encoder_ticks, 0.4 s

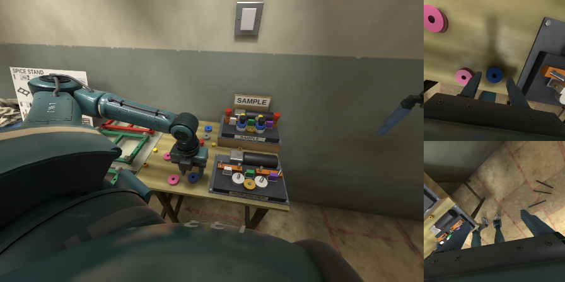R joints 105 31 -87 71 -81 104 -138, 546 -194 263, 0 0 -100, 0 -100 0, 110. L joints 93 76 -111 138 77 -78 90, 290 272 42, 0 0 -100, 43 -90 0, 55. Torso joints 346. Base. Camera 96 48 478, 59 42 -69, 58 -81 0
3244,2402,1057,2859,1126,3233,473,110,3102,2910,790,3622,2920,1162,3068,55,346,0,0,2048

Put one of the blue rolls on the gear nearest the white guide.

3244,2402,1057,2859,1126,3233,473,110,3065,2898,772,3607,2876,1193,3077,55,346,0,0,2048
